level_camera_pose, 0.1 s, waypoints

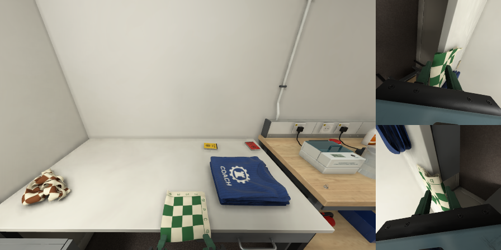R 66 567 219, -25 48 84, 1 87 -50, 35. L -86 572 219, 8 50 86, 2 -87 50, 35. Base. Head 0 25. Camera 1441, 0 42 91, 100 0 0
R516642305475548584501587450035 L478643305508550586502413550035 B500500500 E500500

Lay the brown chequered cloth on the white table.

R517642301475548584501587451035 L478643302508550586502413550035 E500501
